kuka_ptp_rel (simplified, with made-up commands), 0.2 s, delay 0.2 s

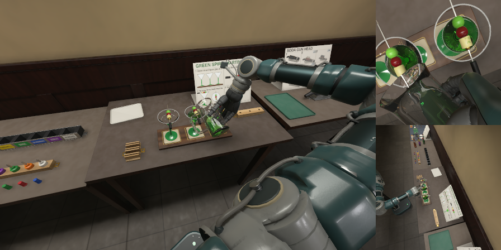R joints 33 108 -41 104 125 -73 84, 379 -389 1042, 4 86 -51, 13 -51 -85, 67, tips 15 9 124, 21 91 125, 4 92 126, -13 92 121, -27 88 109. Torso joints 697. Base. Head -38 46. Camera 116 -56 1419, 55 -42 -72, -61 -79 0

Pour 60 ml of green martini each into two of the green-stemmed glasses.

PTP_REL {A1 1.32, A2 1.38, A3 1.92, A4 2.68, A5 0.24, A6 1.20, A7 1.96}
GRIP(52.6)
